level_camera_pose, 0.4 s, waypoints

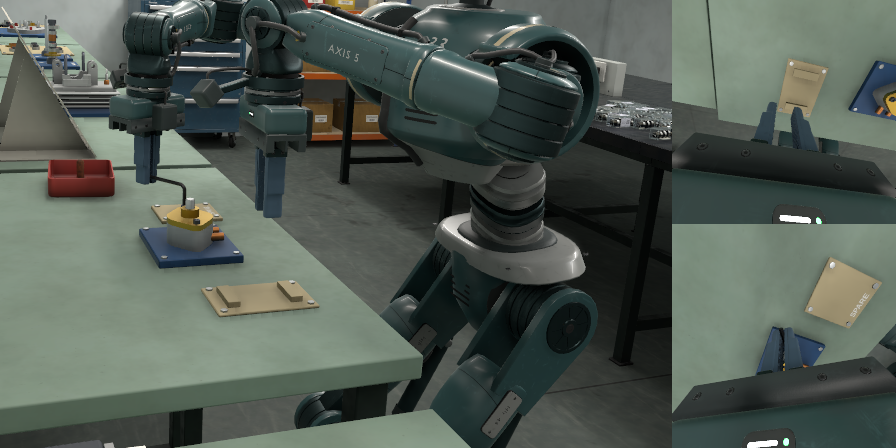R -266 330 1287, -2 100 1, 56 1 83, 4. L -61 279 991, 0 100 0, -37 0 93, 22. Base. Camera 417, 2 29 96, 100 -7 0
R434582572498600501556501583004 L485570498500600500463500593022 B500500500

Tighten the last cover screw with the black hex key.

R440582578499600502587500550000
